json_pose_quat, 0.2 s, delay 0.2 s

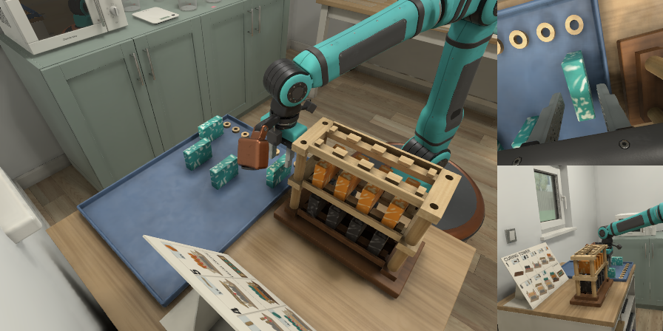R 680 -231 887, 0 0 -100, -5 100 0, 42. Camera 1153 128 1436, -50 -51 -70, -71 71 -1
{"arm": {"position": [0.680, -0.231, 0.887], "rotation": [0.001, 0.024, -1.000, 0.000], "gripper": 0.042}}

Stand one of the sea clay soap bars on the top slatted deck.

{"arm": {"position": [0.679, -0.231, 0.857]}}
